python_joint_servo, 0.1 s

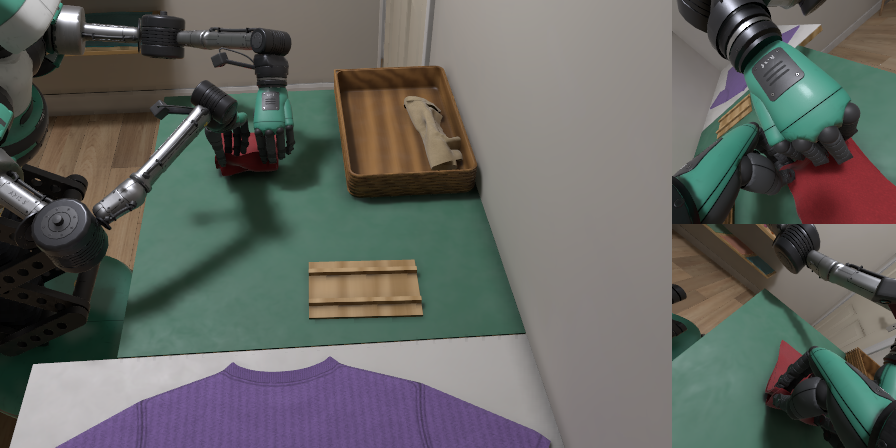R joints 97 45 -64 99 105 -78 -37, 539 -78 43, 0 0 -100, 1 100 0, 2, tips 14 35 125, 20 52 126, 4 52 126, -13 49 122, -28 49 109. L joints 101 6 -60 56 91 -82 -45, 629 -79 43, -1 0 -100, 2 100 0, 1, tips 15 -36 125, 21 -52 126, 4 -52 125, -12 -47 122, -28 -49 109. Torso joints 91. Base. Camera 712 -1267 937, 3 74 -68, 100 -5 0
right.servo_j([1.689, 0.777, -1.116, 1.727, 1.830, -1.362, -0.646])
right.gripper.move(0.002)
right.move_thumb(0.014, 0.035, 0.125)
right.move_index(0.020, 0.052, 0.126)
right.move_middle(0.004, 0.052, 0.126)
right.move_ring(-0.013, 0.049, 0.122)
right.move_little(-0.028, 0.049, 0.109)
left.servo_j([1.755, 0.099, -1.039, 0.980, 1.593, -1.429, -0.780])
left.gripper.move(0.001)
left.move_thumb(0.015, -0.036, 0.125)
left.move_index(0.021, -0.052, 0.126)
left.move_middle(0.004, -0.052, 0.125)
left.move_ring(-0.012, -0.047, 0.122)
left.move_little(-0.028, -0.049, 0.109)
torso.move(0.091)
base.move(0.000, 0.000, 0.000)

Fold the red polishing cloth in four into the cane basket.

right.servo_j([1.639, 0.831, -1.112, 1.742, 1.829, -1.347, -0.698])
right.gripper.move(0.000)
right.move_thumb(0.016, 0.055, 0.119)
right.move_index(0.020, 0.041, 0.122)
right.move_middle(0.005, 0.047, 0.123)
right.move_ring(-0.013, 0.048, 0.121)
left.servo_j([1.732, 0.048, -1.056, 0.930, 1.569, -1.390, -0.798])
left.gripper.move(0.000)
left.move_thumb(0.017, -0.055, 0.118)
left.move_index(0.021, -0.041, 0.122)
left.move_middle(0.004, -0.049, 0.123)
left.move_little(-0.027, -0.049, 0.109)
